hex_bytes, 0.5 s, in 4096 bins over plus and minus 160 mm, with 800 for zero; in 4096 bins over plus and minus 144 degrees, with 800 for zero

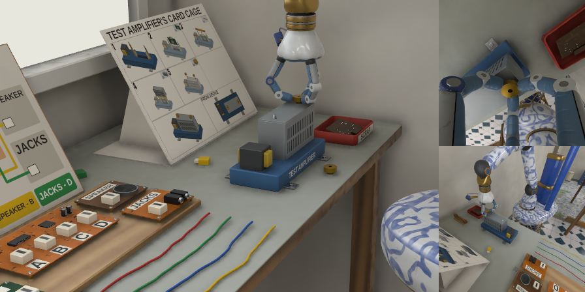R 157 391 1439, 1 100 0, 99 -1 -11, 22, tips 0 -22 132, 14 10 133, -14 10 133. Camera 503, -1 32 95, 100 2 0

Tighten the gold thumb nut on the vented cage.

8117F87FC800803507C048007F180886882C7FF785835803
